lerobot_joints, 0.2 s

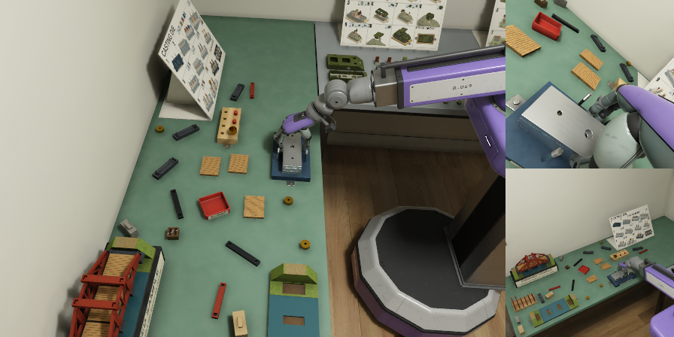R joints 3 73 40 4 -38 -4, 655 -1 49, -2 3 -100, 100 0 -2, 53, tips 15 14 122, 24 82 123, 6 82 123, -8 29 64, -17 31 57. Torso joints 702. Base. Camera 746 916 975, 2 -66 -75, -100 -6 2
{"j1.pos": 2.5, "j2.pos": 73.3, "j3.pos": 39.6, "j4.pos": 4.4, "j5.pos": -37.6, "j6.pos": -4.4, "grip.pos": 57, "thumb_x.pos": 14.8, "thumb_y.pos": 13.9, "thumb_z.pos": 122.1, "index_x.pos": 24.1, "index_y.pos": 81.7, "index_z.pos": 122.9, "middle_x.pos": 5.9, "middle_y.pos": 81.8, "middle_z.pos": 122.9, "ring_x.pos": -7.8, "ring_y.pos": 28.7, "ring_z.pos": 64.3, "little_x.pos": -17.1, "little_y.pos": 31.1, "little_z.pos": 56.5, "t1.pos": 701.6, "forward.pos": 0.0, "left.pos": 0.0, "turn_left.pos": 0.0}

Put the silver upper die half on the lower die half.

{"j1.pos": 2.6, "j2.pos": 73.2, "j3.pos": 40.0, "j4.pos": 4.4, "j5.pos": -37.5, "j6.pos": -4.5, "grip.pos": 60, "thumb_x.pos": 14.9, "thumb_y.pos": 12.1, "thumb_z.pos": 122.1, "index_x.pos": 24.2, "index_y.pos": 83.7, "index_z.pos": 122.9, "middle_x.pos": 6.0, "middle_y.pos": 83.8, "middle_z.pos": 122.9, "ring_x.pos": -7.8, "ring_y.pos": 28.7, "ring_z.pos": 64.3, "little_x.pos": -17.4, "little_y.pos": 31.1, "little_z.pos": 56.9, "t1.pos": 701.7, "forward.pos": -0.1, "left.pos": -0.1, "turn_left.pos": 0.0}
